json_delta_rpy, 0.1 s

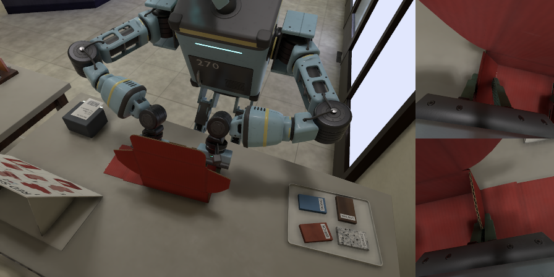R 514 -125 18, 37 2 -93, 8 -100 0, 3. L 513 98 58, 42 2 -91, 6 -100 1, 33. Base. Camera 937 205 778, -63 -18 -76, -32 95 4

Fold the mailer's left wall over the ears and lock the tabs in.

{"right": {"grip": 0.04}, "left": {"position": {"x": -0.6, "y": 3.1, "z": -5.7}, "rotation": {"roll": -0.3, "pitch": -0.2, "yaw": -0.2}, "grip": 0.21}}
